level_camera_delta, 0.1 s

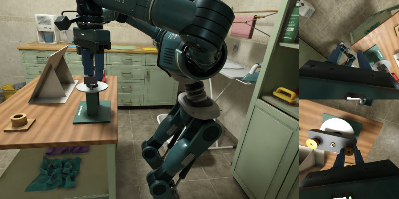R -257 234 818, 1 100 0, 59 -1 -80, 27. L -154 154 522, -1 100 0, -74 -1 68, 52. Base. Camera 469, 2 40 92, 100 -6 0

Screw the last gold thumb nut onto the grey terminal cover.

R501500503501560500473 L500499500500500500500 B500500500
